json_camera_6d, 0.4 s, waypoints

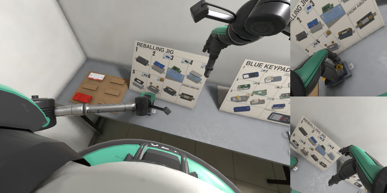R 203 -118 397, 0 53 85, 25 -82 51, 96, tips 15 -12 123, 21 106 124, 4 106 125, -13 107 122, -28 104 102. L 27 55 682, 0 52 85, -26 82 -50, 16, tips 15 -31 124, 23 -60 125, 6 -64 125, -10 -43 56, -22 -42 51. Base. Camera 665, 0 -53 -85
{"right": {"position": [0.203, -0.118, 0.397], "rotation": [-0.968, -0.213, 0.134, 0.251, -0.821, 0.513], "gripper": 0.096, "thumb": [0.015, -0.012, 0.123], "index": [0.021, 0.106, 0.124], "middle": [0.004, 0.106, 0.125], "ring": [-0.013, 0.107, 0.122], "little": [-0.028, 0.104, 0.102]}, "left": {"position": [0.027, 0.055, 0.682], "rotation": [0.965, 0.226, -0.133, -0.263, 0.824, -0.502], "gripper": 0.016, "thumb": [0.015, -0.031, 0.124], "index": [0.023, -0.060, 0.125], "middle": [0.006, -0.064, 0.125], "ring": [-0.010, -0.043, 0.056], "little": [-0.022, -0.042, 0.051]}, "base": [0.000, 0.000, 0.000]}

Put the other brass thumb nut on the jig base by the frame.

{"right": {"position": [0.202, -0.119, 0.397], "rotation": [-0.968, -0.213, 0.134, 0.251, -0.820, 0.513], "gripper": 0.096, "thumb": [0.015, -0.012, 0.123], "index": [0.021, 0.106, 0.124], "middle": [0.004, 0.106, 0.125], "ring": [-0.013, 0.107, 0.122], "little": [-0.028, 0.104, 0.102]}, "left": {"position": [0.025, 0.056, 0.685], "rotation": [0.744, 0.574, -0.342, -0.668, 0.632, -0.394], "gripper": 0.000, "thumb": [0.018, -0.065, 0.109], "index": [0.021, -0.047, 0.120], "middle": [0.006, -0.048, 0.118], "ring": [-0.010, -0.043, 0.056], "little": [-0.021, -0.042, 0.051]}, "base": [0.000, 0.000, 0.000]}
